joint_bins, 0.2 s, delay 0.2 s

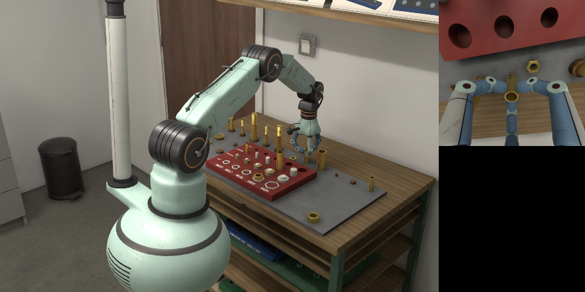R joints -9 58 63 -1 54 -41, 634 98 874, 0 0 -100, 64 77 0, 17, tips 0 -17 133, 14 8 134, -15 8 133. Torso joints 310. Base. Camera -627 -891 1681, 58 69 -44, 76 -65 -3

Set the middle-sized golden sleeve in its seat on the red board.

128 126 129 128 129 128 1 128 127 128 128 129 129 127 128 129 128 128 128 128
